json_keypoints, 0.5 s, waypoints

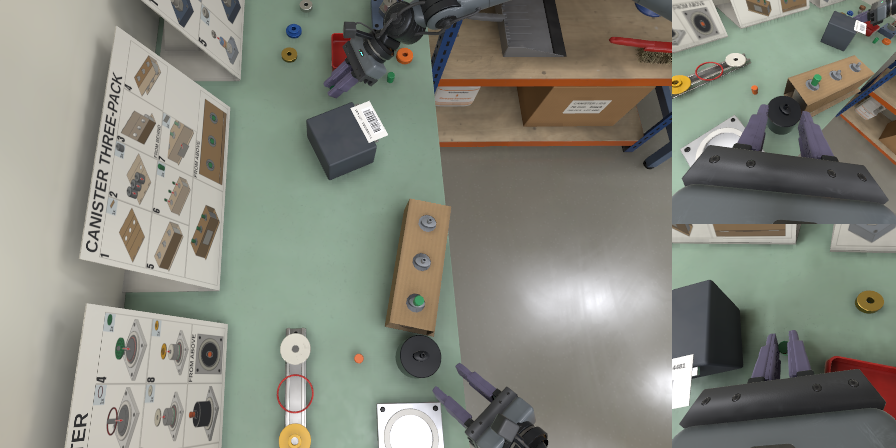R 775 -301 35, 65 34 -68, 47 -89 0, 16. L 510 306 136, 61 -54 -57, -66 -75 0, 44. Base. Camera 720 333 954, 1 -32 -95, -99 -11 3
{"right": {"points": [697.5, -342.0, 117.4, 766.5, -285.3, 35.3, 783.4, -317.3, 35.3]}, "left": {"points": [436.5, 371.1, 204.3, 489.0, 281.9, 135.7, 531.4, 329.8, 135.6]}, "base": [0.0, 0.0, 0.000]}

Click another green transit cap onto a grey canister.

{"right": {"points": [664.6, -305.9, 206.8, 738.2, -257.0, 125.0, 747.5, -275.2, 125.0]}, "left": {"points": [436.8, 370.2, 204.5, 489.4, 281.0, 135.9, 531.8, 328.9, 135.9]}}
